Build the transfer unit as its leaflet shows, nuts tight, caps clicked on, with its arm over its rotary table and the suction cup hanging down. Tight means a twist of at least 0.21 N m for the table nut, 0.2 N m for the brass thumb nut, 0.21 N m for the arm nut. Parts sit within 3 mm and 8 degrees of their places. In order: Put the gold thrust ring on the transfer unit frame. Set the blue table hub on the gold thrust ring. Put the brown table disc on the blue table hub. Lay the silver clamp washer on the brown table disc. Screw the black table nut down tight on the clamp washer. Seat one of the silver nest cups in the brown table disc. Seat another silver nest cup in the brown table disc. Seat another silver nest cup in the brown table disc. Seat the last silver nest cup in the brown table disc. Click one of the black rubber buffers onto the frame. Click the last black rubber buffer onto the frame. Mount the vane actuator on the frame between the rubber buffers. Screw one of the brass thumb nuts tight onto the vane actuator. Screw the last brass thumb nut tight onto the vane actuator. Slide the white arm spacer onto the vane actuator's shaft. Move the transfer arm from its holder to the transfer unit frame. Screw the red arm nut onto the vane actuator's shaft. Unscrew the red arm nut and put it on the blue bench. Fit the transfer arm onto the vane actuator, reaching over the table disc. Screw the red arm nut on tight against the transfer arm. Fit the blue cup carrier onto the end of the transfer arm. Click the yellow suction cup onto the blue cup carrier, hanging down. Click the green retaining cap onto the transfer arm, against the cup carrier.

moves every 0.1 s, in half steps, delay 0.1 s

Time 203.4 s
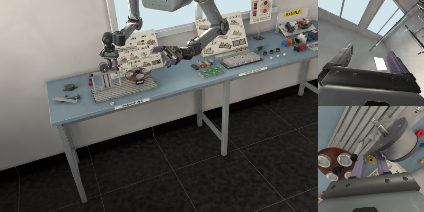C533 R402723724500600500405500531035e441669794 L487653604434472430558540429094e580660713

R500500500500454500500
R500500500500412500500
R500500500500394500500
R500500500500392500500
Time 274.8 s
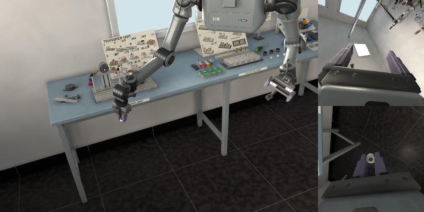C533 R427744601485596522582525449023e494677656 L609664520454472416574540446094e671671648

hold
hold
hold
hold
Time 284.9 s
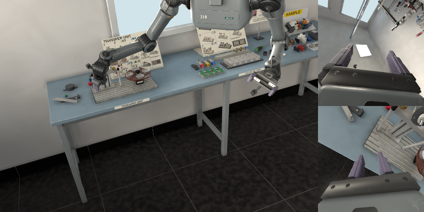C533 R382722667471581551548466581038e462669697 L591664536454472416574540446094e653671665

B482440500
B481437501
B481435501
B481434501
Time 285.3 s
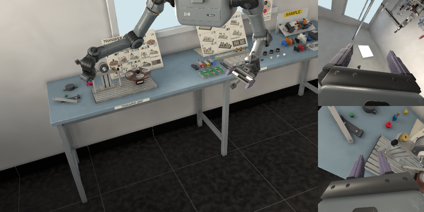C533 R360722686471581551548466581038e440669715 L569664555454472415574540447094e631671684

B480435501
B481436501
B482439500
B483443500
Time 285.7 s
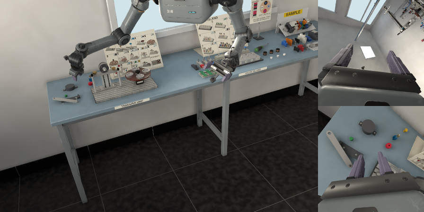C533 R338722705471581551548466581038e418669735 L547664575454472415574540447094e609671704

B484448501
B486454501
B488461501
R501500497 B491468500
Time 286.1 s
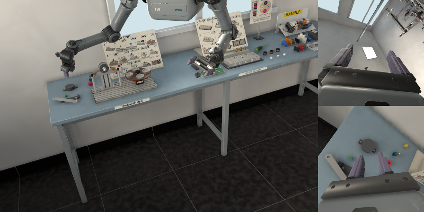C533 R321722719471581551547466581038e402669749 L531665589455472415575540447094e592671718

B493476500
B495484500
hold
hold
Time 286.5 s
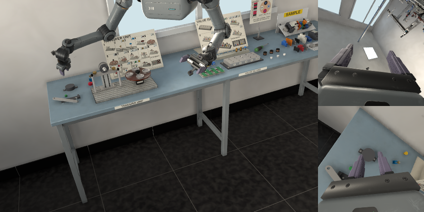C533 R315722724471581551547466581038e396669754 L525665595455472415575540447094e586671723

hold
hold
hold
hold
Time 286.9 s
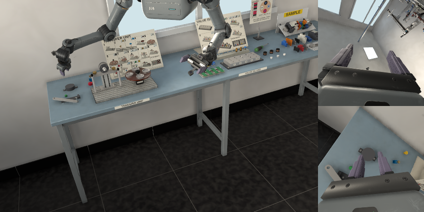C533 R316722723471581551547466581038e396669753 L525664594455472415575540447094e587671723

hold
R501504479489494492500
R500510460479490481500
R499514453477488480500
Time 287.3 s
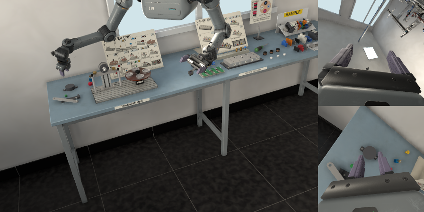C533 R316723719475587543542469585038e397670749 L525664594455472415575540447094e587671723

R497518454478488482500
R493524454476486483500
R488530448474486484500
R482538442476486487500
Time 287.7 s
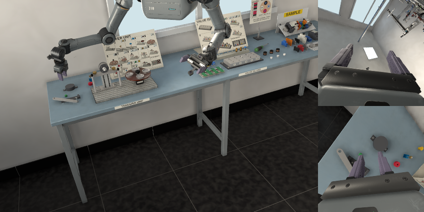C533 R314728709484596525530481594038e396670740 L525664594455472415575540447094e587671723

R478546437475486490500
R477554431477486494500
R477556431481488498500
R480548443486492503500
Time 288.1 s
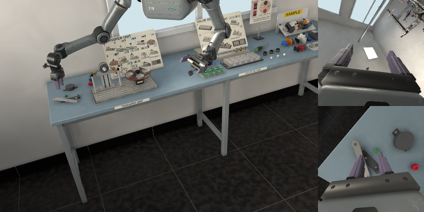C533 R309740694488599507519495598038e388664733 L525664594455472415575540447094e587671723

R486534458491494504500
R492522475496496504500
R494510487
R498504496
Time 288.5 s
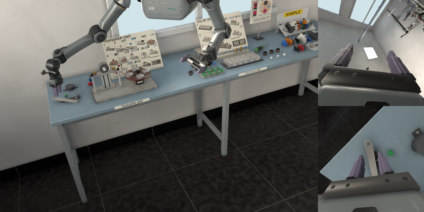C533 R307745687485599503516500599038e385661729 L525664594455472415575540447094e587671723

hold
hold
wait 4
R502500499
hold
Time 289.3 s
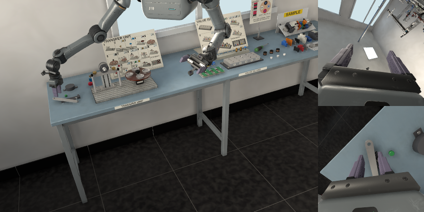C533 R307745687485599503516500599038e386661730 L525664594455472415575540447094e587671723

hold
hold
R494520501499500498500
R492538502
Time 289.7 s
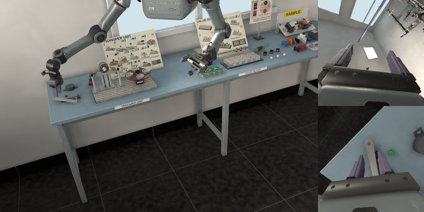C533 R307747687486599502516500599038e385660728 L525664594455472415575540447094e587671723

R491540500499498498500
R494536501499498498500
R495524503
R496512502
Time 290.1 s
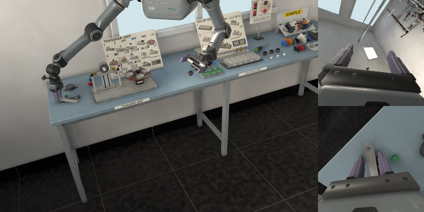C533 R305755688487599502515500599038e381654721 L525664594455472415575540447094e587671723

R498506501
hold
hold
R501500502502500499462
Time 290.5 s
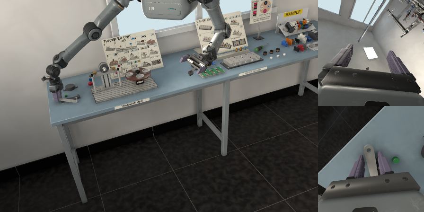C533 R305755688487599502515500599038e380653720 L525664594455472415575540447094e587671723

hold
hold
hold
hold
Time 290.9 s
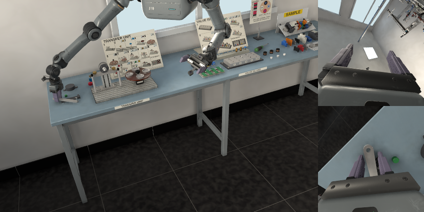C533 R305755688487599502515500599030e380653720 L525664594455472415575540447094e587671723

R499500498
hold
hold
hold
hold
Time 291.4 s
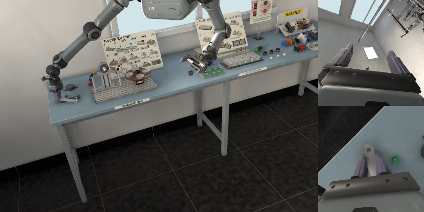C533 R305755688487599502515500599023e380652719 L525664594455472415575540447094e587671723

R495472507503498501500e507518528
R489446514507494501500e509524545
R485442523513490500500e501510533
R484452521513490500500e493498517
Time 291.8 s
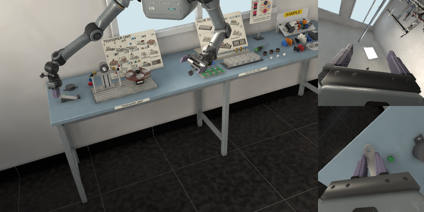C533 R303747691486599507511494599023e381656726 L525665594455472415575540447094e587671723

R489468514509492500500
R494484510506496499500
R498494505
hold
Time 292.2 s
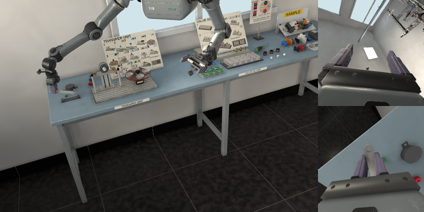C533 R302742693486598512508489599023e380655727 L525664594455472415575540447094e587671723

hold
hold
B500502500
B502508500
B504516500
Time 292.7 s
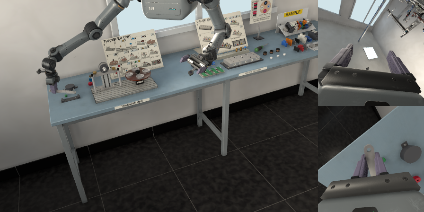C533 R302742693486598512508489599023e381655726 L526665594455472415575540447094e588671722

B506525500
B507533500
B508541500
B510548500
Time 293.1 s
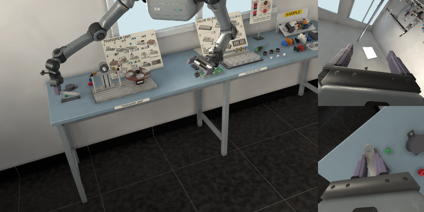C533 R314742684486598512508489599023e392655718 L537664585455472415575540447094e599671714

B512553500
B513558500
B513561500
B514564500
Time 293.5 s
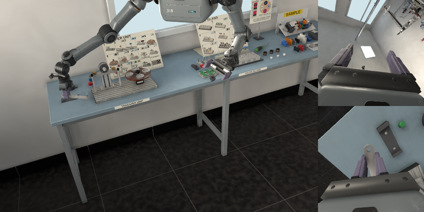C533 R335742668486598512508489599023e413655703 L558664570455472415575540447094e620671699

B514567500
B515568501
B515567501
B514565500
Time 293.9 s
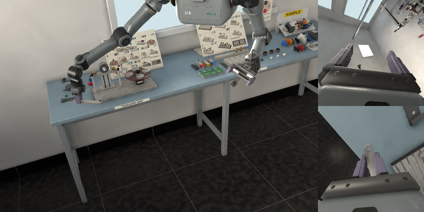C533 R359742650486598512507489599023e437655684 L583664551455472415575540447094e644671681

B513563500
B513560500
B512555500
B511549500
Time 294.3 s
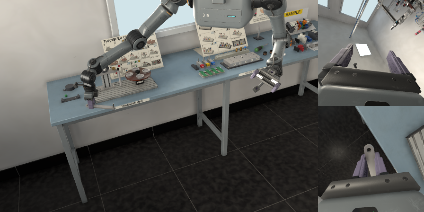C533 R381742633486598512507489599023e459655668 L605664535455472415575540447094e666671665

B509543500
B508536500
B506528500
B505520500
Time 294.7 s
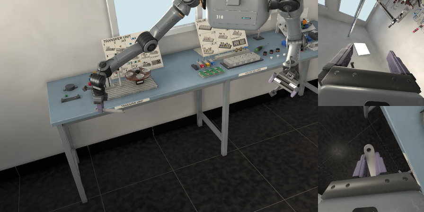C533 R395742623486598512507489599023e473655658 L619664525455472415575540447094e680671655

B503512500
hold
hold
hold
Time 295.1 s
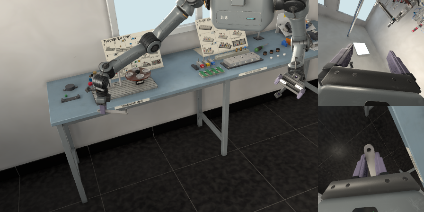C533 R397742622486598512507489599023e475655656 L621664524455472415575540447094e682671653

hold
hold
hold
hold
R487502538513494504500
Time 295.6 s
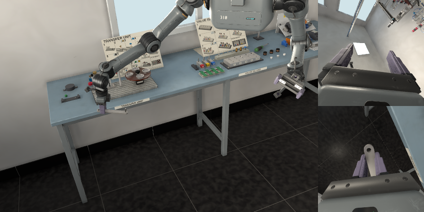C533 R397742622486598512507489599023e475655656 L621664524455472415575540447094e682671653

R477504574527486509500
R473504585530486510500
R476500577529488508500
R480498572530488510500
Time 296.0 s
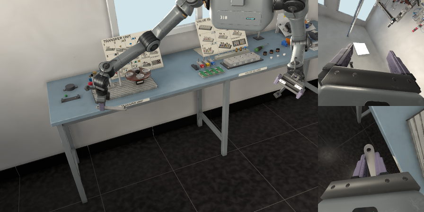C533 R392743636478594527500472596023e473654661 L621664524455472415575540447094e682671653

R483498573531488509500
R485496572533490508500
R485492568531492509500
R487488564533492508500
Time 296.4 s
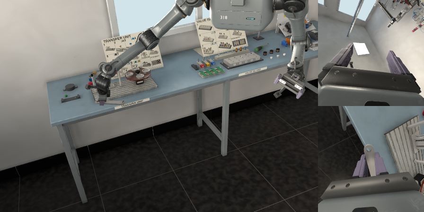C533 R388743652469583546495450586023e473653666 L621664524455472415575540447094e682671653

R492488564534492505500
R496484560532494506500
R499480561532496506500
R503478559534498505500
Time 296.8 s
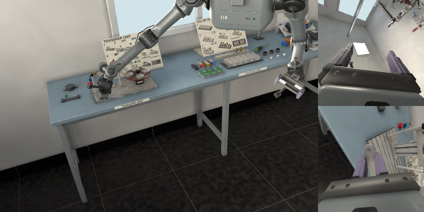C533 R387739666462568563494430571023e472653669 L621664523455472415575540447094e682671653

R505476555536498505500
R509472554536498505500
R512470555535500503500
R513468554535502503500
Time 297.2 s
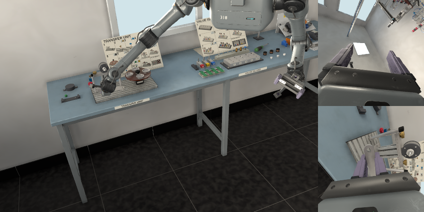C533 R388734679459547578496414550023e472653671 L621664523455472415575540447094e682671653

R518466554535502503500
R522462554534504501500
R523460555533504499500e504502530
R523458555535506498500e504500531
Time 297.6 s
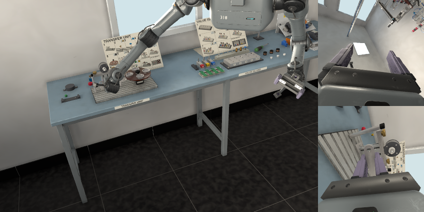C533 R392726690460525588498404526023e473653676 L621664524455472415575540447094e682671653

R526456556535506498500e503498528
R523460555530506498500e502496526
R515466553525506496500
R507480537514504497500
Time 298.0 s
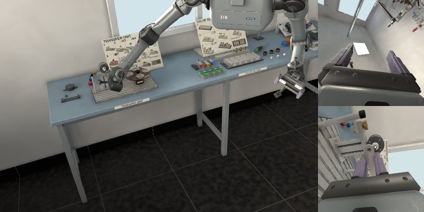C533 R397718703464504593497400503023e473652682 L621664524455472415575540447094e682671653

R499492521
hold
hold
hold
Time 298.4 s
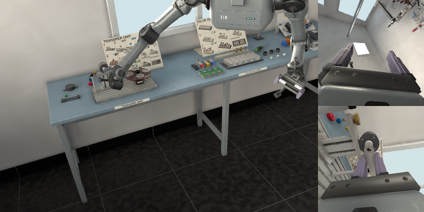C533 R398716707465500594496400499023e473652683 L621664524455472415575540447094e682671653

hold
R498500501
R498500505502500499500
R497500508
R496502511
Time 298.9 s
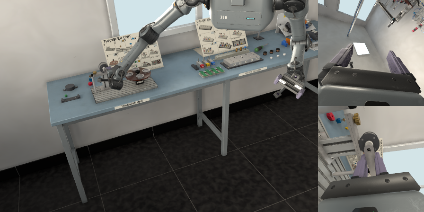C533 R397716708465500594496400498023e473652682 L621664524455472415575540447094e682671653

R495500512
R496500509
R496500509
R496500511
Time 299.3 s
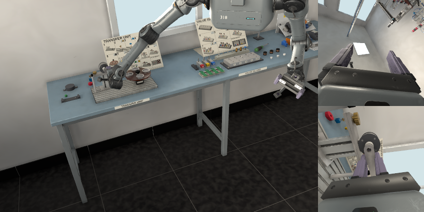C533 R396716710465500594496400498023e473652682 L621664524455472415575540447094e682671653

R496500511
R495498512
R495498512
R495498516
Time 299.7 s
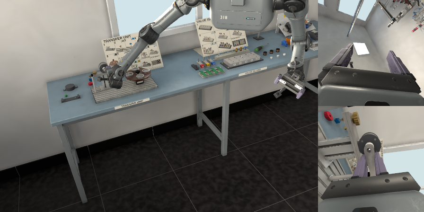C533 R396716711465500594496400498023e473652682 L621664523455472415575540447094e682671653

R499498503
hold
hold
hold
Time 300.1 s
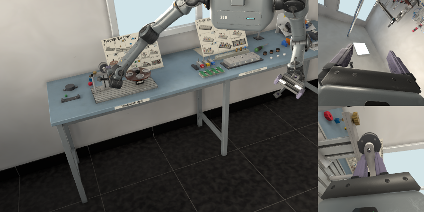C533 R396716711465500594496400498023e473652682 L621664523455472415575540447094e682671653

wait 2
R497498504
R496498506503500496500
R496496506503500492500
R499494507
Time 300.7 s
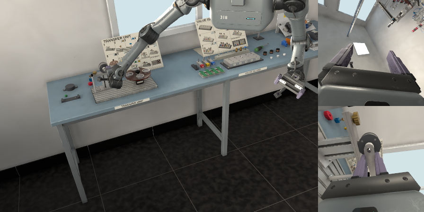C533 R396716711465500594493400497023e473651682 L621664523455472415575540447094e682671653

R500494509501500497500
R499494507
R499494503
R497494499
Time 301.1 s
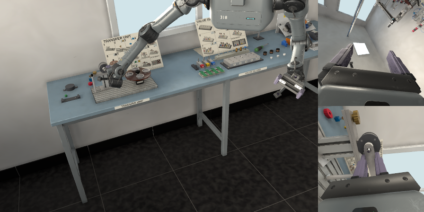C533 R396716712464501593492400498023e473651684 L621664523455472415575540447094e682671653

R496494500
hold
R495496498
R496496500
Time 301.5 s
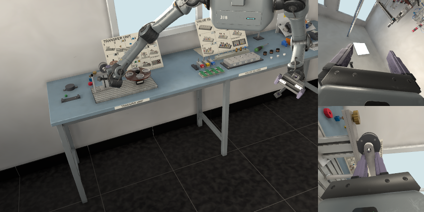C533 R396715712465500594492400497023e473651683 L621664524455472415575540447094e682671653

R498496501
hold
hold
hold
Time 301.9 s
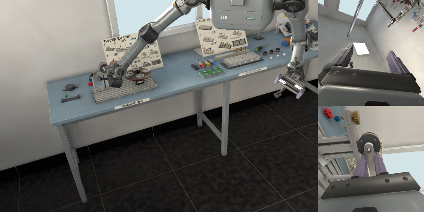C533 R396715712465500594492400497023e473651683 L621664523455472415575540447094e682671653

R496496502
R496494506
R494492510
R496494509500500504500
R496496504500500509500
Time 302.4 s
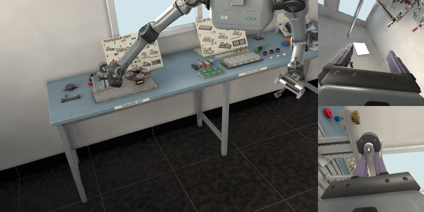C533 R395716713464501593492400498023e473651684 L621664523455472415575540447094e682671653

R496498502500500509500
hold
hold
R498498501500500500500
hold
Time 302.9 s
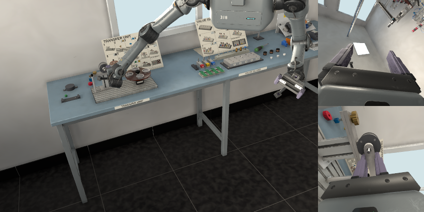C533 R395716713464500593496400499023e473651683 L621664523455472415575540447094e682671653

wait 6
R498498501500500500510
R498498501500500500508
hold
hold
hold
